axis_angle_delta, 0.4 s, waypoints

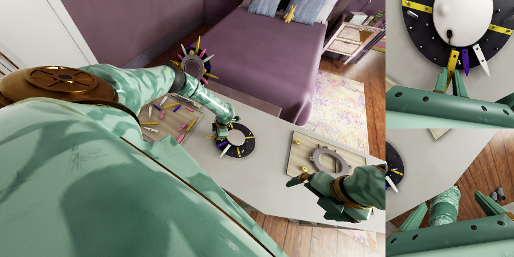R 382 -154 257, 0 0 -100, 0 -100 0, 110. L 450 246 53, -1 0 -100, -62 -78 1, 13. Base. Head 48 57. Camera 81 52 737, 36 40 -84, 74 -67 0

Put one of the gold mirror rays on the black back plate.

right position: 0.0 0.0 0.0
left position: 0.0 0.2 -2.1; rotation: 0.43 -0.79 0.43 0.1; gripper: 0.0
base: 0.0 0.0 0.0
head: -0.6 -0.1
